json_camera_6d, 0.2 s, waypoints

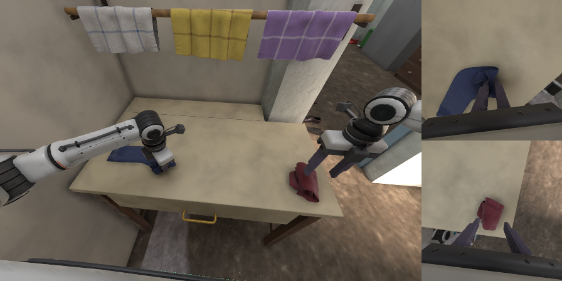R 356 102 512, -1 66 75, 99 8 -6, 71. L -189 102 629, -11 55 83, 63 68 -37, 17. Base. Head 6 49. Camera 1340, 0 -66 -75
{"right": {"position": [0.356, 0.102, 0.512], "rotation": [0.104, -0.749, 0.655, 0.995, 0.082, -0.064], "gripper": 0.071}, "left": {"position": [-0.189, 0.102, 0.629], "rotation": [0.769, -0.478, 0.424, 0.629, 0.684, -0.369], "gripper": 0.017}, "base": [0.000, 0.000, 0.000], "head": [0.099, 0.850]}

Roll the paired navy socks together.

{"right": {"position": [0.356, 0.102, 0.513], "rotation": [0.104, -0.748, 0.655, 0.995, 0.082, -0.064], "gripper": 0.071}, "left": {"position": [-0.191, 0.102, 0.632], "rotation": [0.769, -0.478, 0.424, 0.629, 0.684, -0.369], "gripper": 0.008}, "base": [0.000, 0.000, 0.000], "head": [0.099, 0.849]}
